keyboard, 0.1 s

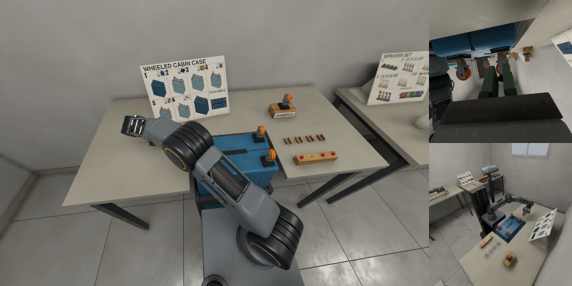R -153 519 431, 86 50 11, -13 1 99, 13. Base. Head -5 52. Camera 609, 0 79 61, 100 0 0

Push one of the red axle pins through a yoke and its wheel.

> f1 x13
